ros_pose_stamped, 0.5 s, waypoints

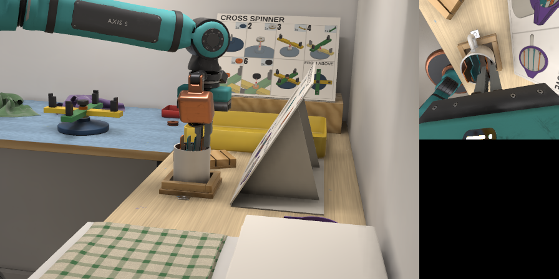R 538 123 112, 0 0 -100, 96 -29 0, 6. Camera 443 -1107 422, 9 97 -24, 100 -8 3
pose: {position: {x: 0.5380, y: 0.1227, z: 0.1124}, orientation: {x: 0.802, y: 0.597, z: 0.000, w: 0.000}}
gripper: {position: 0.0062}

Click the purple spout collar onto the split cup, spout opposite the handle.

pose: {position: {x: 0.5374, y: 0.1028, z: 0.1474}, orientation: {x: 0.798, y: 0.603, z: -0.002, w: 0.000}}
gripper: {position: 0.0081}
